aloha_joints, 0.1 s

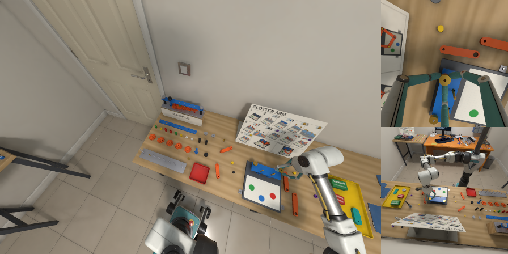R joints 106 62 -78 101 94 -104 -132, 629 -388 877, 0 0 -100, -99 15 0, 22, tips 0 -16 199, 15 9 199, -15 10 199. Torso joints 182. Base. Camera 238 22 1681, 44 24 -87, 47 -88 -1
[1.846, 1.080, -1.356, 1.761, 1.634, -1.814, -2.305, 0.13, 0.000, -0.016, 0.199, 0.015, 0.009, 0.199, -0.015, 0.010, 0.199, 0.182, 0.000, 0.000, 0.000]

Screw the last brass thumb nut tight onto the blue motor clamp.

[1.841, 1.084, -1.358, 1.765, 1.631, -1.809, -2.306, 0.04, 0.000, -0.003, 0.195, -0.001, -0.001, 0.192, 0.002, 0.000, 0.192, 0.182, 0.000, 0.000, 0.000]
